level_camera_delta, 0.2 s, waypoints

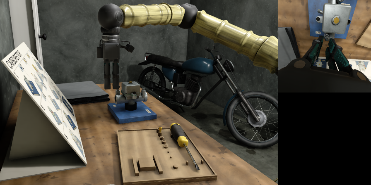R -97 224 871, 0 100 -1, 14 -1 -99, 19. Camera 1164, 0 28 96, 100 -1 0

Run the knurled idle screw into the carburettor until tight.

R503500493501460500481
